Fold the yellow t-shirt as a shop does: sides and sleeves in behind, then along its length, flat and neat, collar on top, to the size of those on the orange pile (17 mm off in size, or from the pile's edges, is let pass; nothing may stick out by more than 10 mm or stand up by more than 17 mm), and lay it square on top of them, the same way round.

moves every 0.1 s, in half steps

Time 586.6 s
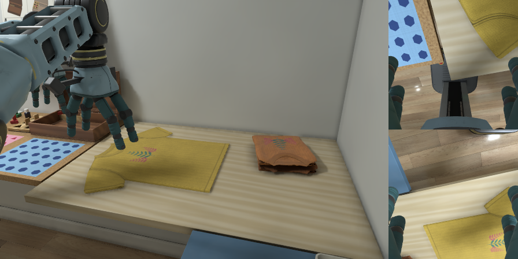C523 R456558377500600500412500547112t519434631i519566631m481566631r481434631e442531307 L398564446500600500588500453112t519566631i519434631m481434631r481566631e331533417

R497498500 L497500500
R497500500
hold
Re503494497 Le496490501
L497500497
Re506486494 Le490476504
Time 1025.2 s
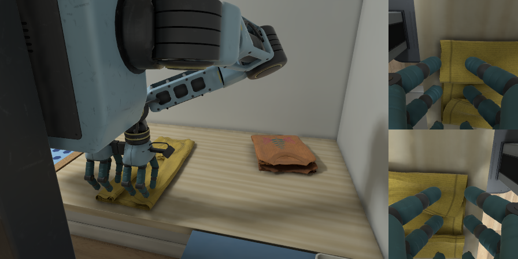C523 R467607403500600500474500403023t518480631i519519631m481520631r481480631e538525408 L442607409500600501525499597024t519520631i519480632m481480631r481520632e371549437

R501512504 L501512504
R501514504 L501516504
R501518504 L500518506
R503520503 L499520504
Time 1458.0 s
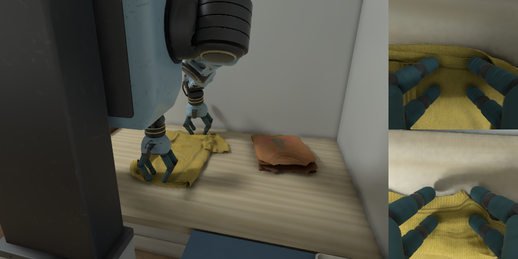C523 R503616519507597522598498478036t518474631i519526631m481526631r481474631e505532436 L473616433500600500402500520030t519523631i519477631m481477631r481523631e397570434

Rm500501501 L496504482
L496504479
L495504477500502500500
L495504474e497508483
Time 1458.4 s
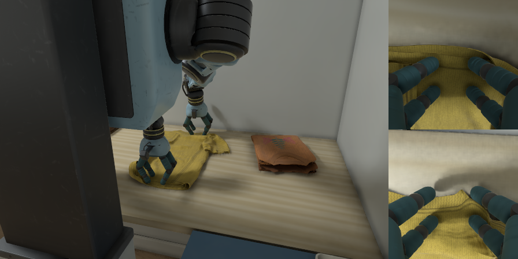C523 R503615519507597522598498478036t518474631i519526631m481526631r481474631e505532436 L472616430500600500402500521030t519523631i519477631m481477631r481523631e396571433

L496504473r500501501e497510480
L496504473500502500500m500500501e499510479
L496504473e497508483
L496504476500502500500e496506484
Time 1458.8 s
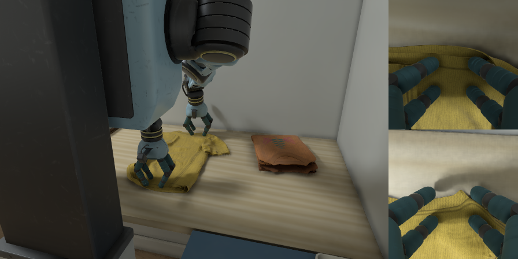C523 R503615519507597522598498478036t518474631i519526631m481526631r481474631e504532436 L471616426500600500402500522030t519523631i519477631m481478631r481523631e396573430

L496504476500502500500t500501500m500499500e497506486
L496504479e497506486
Rm500502500 L496504482i500499500
L497504483
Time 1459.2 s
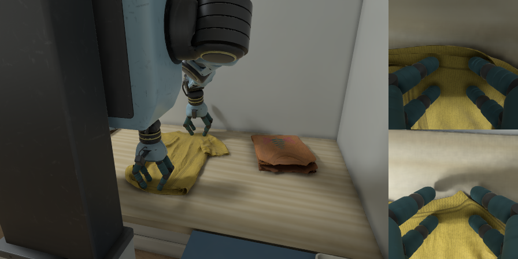C523 R503615519507597522598498478036t518474631i519526631m481526631r481474631e504532436 L471616424501600501403500522030t519523631i519477631m481477631r481523631e395573428

L497504486499502501500
L497504489t499500501i500499501
Rm500501500 Lm500499500
Lr500501500
Rr500499501
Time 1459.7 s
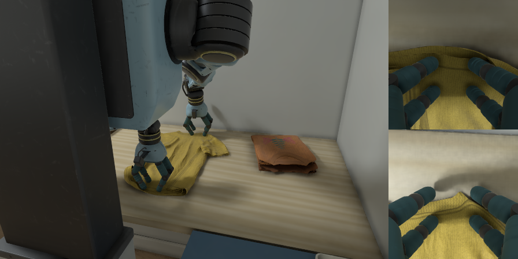C523 R503615519507597522598498478036t518474631i519526631m481527631r481474631e504532436 L470616422500600500403500523030t518523632i519477631m481477631r481523631e395574427

hold
Rt500501500i500499500m500499500r500500501 Lt501501500
R500494497t500504499i500494499m500495499r500505499 Li500501500
R500488500t500511497i500483495m500483495r500516495 L500504497i500501500
R472494494499494501500t500518494i500472489m500472490r500528489e513516496 Li500500499
R475486491501494501500t500517494i500475489m500475489r500525489e553570476 L500502497500502500500i500499500
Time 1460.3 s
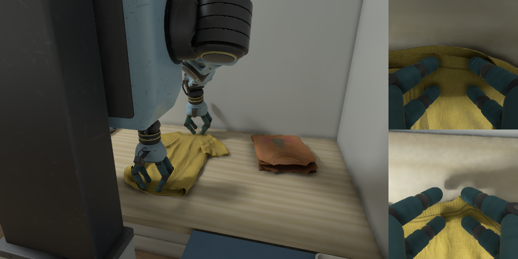C523 R503615519507597522598498478018t518482629i519516629m481517629r481483629e504532436 L470616422500600500403500523030t519523631i519477631m481477631r481524631e395574427

R501474493506500500500t500492503i500512504m500511504r500489504e568594464 L500502500i500499500
R531460497509508497500e560576464 Li500500501
R533464493e537542478 L500502500500502500500t500501500r500500499
R510472487r500492502e526518489 L500502500r500499500
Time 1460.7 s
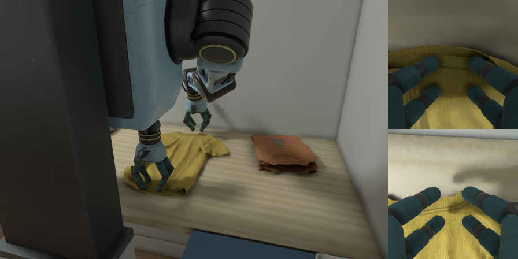C523 R502610518507597524598499478025t518478631i519519630m481520631r481480631e514545431 L471616422500600500403500524030t519523631i519477631m481477631r481524631e395574428

R502476484497502500500e524510490 Lr500499500
R502474479e530510493
R505474473496502501500e538512490
R507472465496502501500e547512488 Li500500499
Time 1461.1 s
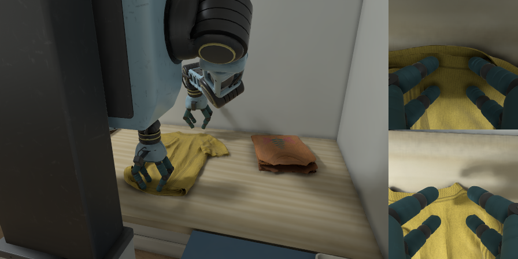C523 R503606516507597523597498478029t518477631i519522631m481523631r481477631e520548429 L471616423500600499403500525030t519523631i519477632m481477631r481523631e395574428

R510472459494502503500e550510485
R510472453494502503500e554508484 Lt500500499
R512476449493502504500e555506482
R512480446491502503500e557504481
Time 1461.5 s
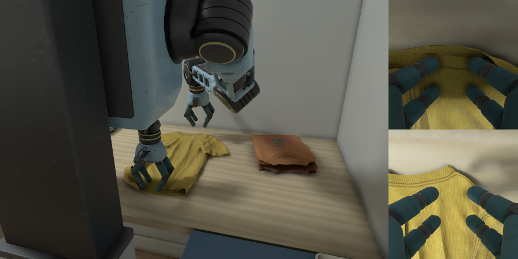C523 R504601508506598520597499476029t518477631i519523631m481523631r481477631e529550425 L471616423500600500403500525030t519523630i519477631m481477631r481523631e395573428

R513484445491502503500e551506478 Li500501500m500501500r500498500
R512490444493502501500 Lt500496499i500507498m500508498r500492498
R512494444493502501500 Lt500492498i500513496m500514496r500486496
R512496444494502503500e543504475 Lt500490498i500516495m500517495r500484495
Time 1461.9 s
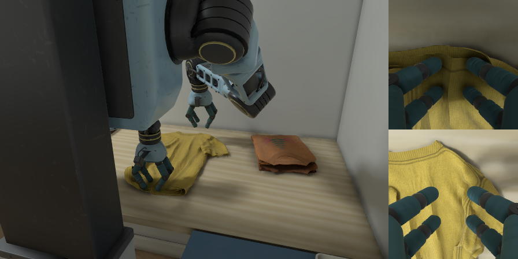C523 R506599498505598517597499475029t518477631i519523631m481523631r481477631e537552421 L471617423500600500403500525021t519520629i519483629m481483629r481517630e395574428

R513496442493502504500e546500475 Lt500494499i500510498m500510497r500490497
R515496441491504503500 Lt500498501i500503501m500502500r500497500
R516498439 Li500498502m500498502r500501502
R515498441493504501500 Li500496502m500497502r500502502
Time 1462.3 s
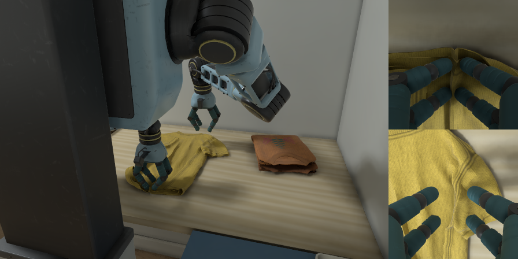C523 R509598488504599513596499474029t518477631i519523631m481523631r481477631e545553415 L471617423500600500403500525008t519514629i519491628m481490628r481509628e395574428

R515498441494502503500 Li500497502r500503502
R515498441493502501500 Lt500501501i500497502m500498502
R515496441493502501500 Li500497501m500498501r500503501
R515498441493502501500 Li500498501m500498501
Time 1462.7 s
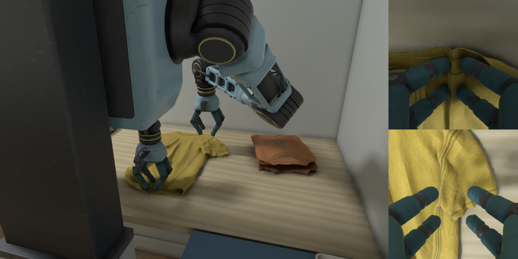C523 R511598478503599510596500472029t518477631i519523631m481523631r481477631e551554409 L471617423500600500403500525011t519515630i519488630m481488630r481512630e395574428

R516498442494502503500
R516498445494502503500
R515498446494502503500
R513498448494502500500 Li500499501
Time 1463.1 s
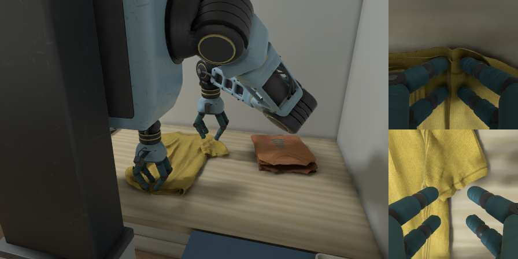C523 R514598468502600507596500471029t518477631i519523631m481523631r481477631e556555402 L471616423500600500403500525012t519515630i519487630m481487630r481513630e395574428

R513500451494502500500 Lm500498501
R513498453494502500500e516504468 Lt500501501r500502501
R513500456496502501500
R510498459496502501500 Lr500501501
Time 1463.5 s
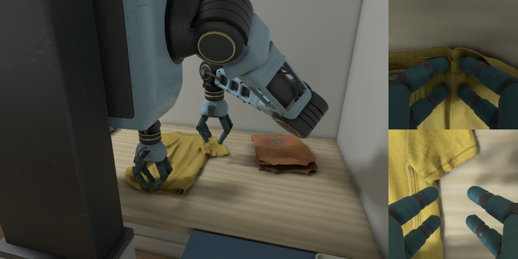C523 R516598460501600504595500470029t518477631i519523631m481523631r481477631e559555396 L471616423500600500403500525012t519515631i519487631m481487630r481513630e395573428

R510500462496502501500 Li500499500m500499500
R509500463
R507500468496500501500
R506500469
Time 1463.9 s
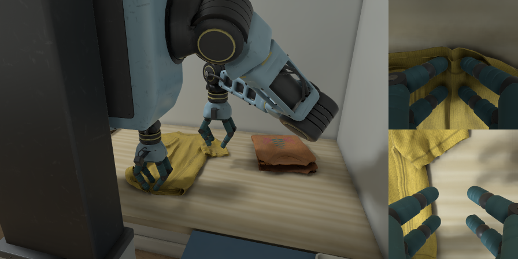C523 R518598454500600503595500469029t518477631i519523631m481523631r481477631e562554391 L471616423500600500403500525013t519515631i519486630m481486630r481513631e395573428

R506498472497500500500
R507498473497502500500
R506498475
R506500475497502500500
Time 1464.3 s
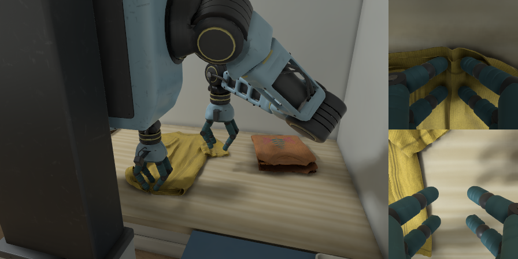C523 R520598449500600501595500469029t518477631i519523631m481523631r481477631e564553388 L471616423500600500403500525013t519515631i519486630m481486630r481513631e395573428

R504500482
R502500487
hold
hold
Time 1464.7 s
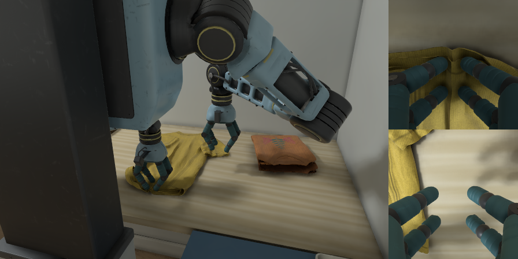C523 R520598447500600500595500468029t518477631i519523631m481523631r481477631e565553386 L471616423500600500403500525013t519515631i519486630m481486630r481513631e395573428

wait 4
R497500500
hold
hold
hold
R499498499 B498500500
B489500500
